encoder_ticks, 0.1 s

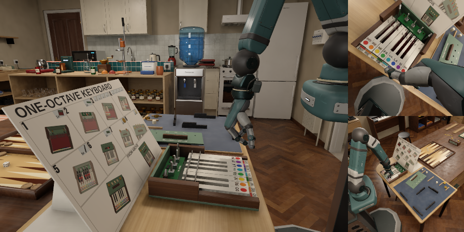R joints -33 26 135 18 28, 303 191 86, -60 -6 -80, 80 7 -60, 0, tips 74 40 109, 21 50 123, 6 40 64. Torso joints 635. Base. Camera 293 827 341, 37 -89 -28, -93 -38 -1
1674,2348,3589,2255,2361,0,74,40,109,21,50,123,6,40,64,635,0,0,2048

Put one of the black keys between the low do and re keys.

1682,2362,3575,2254,2353,0,74,40,109,21,49,123,6,40,64,635,0,0,2048
